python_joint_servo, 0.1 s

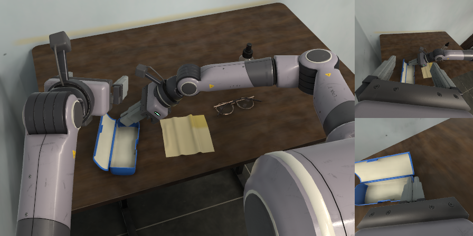R joints 74 68 -86 91 -92 30 -6, 583 -360 30, 68 33 -66, 43 -90 0, 5. L joints 92 -8 -59 59 -98 57 -6, 534 -201 305, 29 -82 -50, -94 -34 2, 92. Torso joints 222. Camera 185 225 790, 27 -62 -73, -90 -43 3
right.servo_j([1.286, 1.188, -1.507, 1.580, -1.600, 0.523, -0.100])
right.gripper.move(0.005)
left.servo_j([1.605, -0.138, -1.030, 1.029, -1.713, 0.998, -0.109])
left.gripper.move(0.092)
torso.move(0.222)

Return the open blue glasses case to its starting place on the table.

right.gripper.move(0.000)
